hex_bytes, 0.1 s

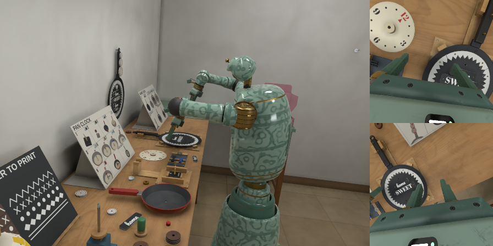R 72 417 1925, -31 94 13, 38 1 92, 44. L -48 548 1624, -36 93 1, 4 1 100, 110. Base. Camera 631, 2 28 96, 100 -8 0

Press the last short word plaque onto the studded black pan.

80080080080080080098D80080080080080080001176084A891
